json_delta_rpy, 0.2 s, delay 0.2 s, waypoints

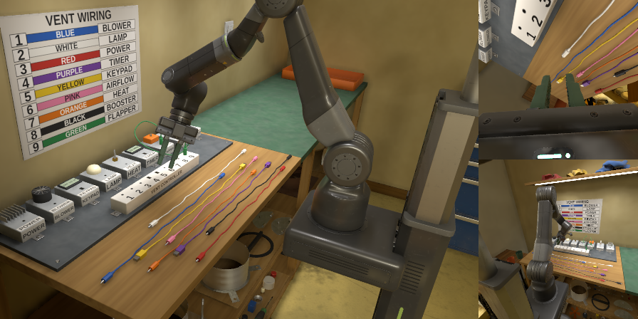R 544 111 165, 4 52 -85, -78 -52 -35, 23. Base. Camera -54 988 695, 35 -83 -43, -90 -42 7

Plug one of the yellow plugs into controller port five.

{"arm": {"position": {"x": -32.5, "y": 74.9, "z": -28.4}, "rotation": {"roll": 8.0, "pitch": 11.8, "yaw": -10.0}}, "base": {"forward": 0.7, "left": -0.9, "turn_left": 0.0}}
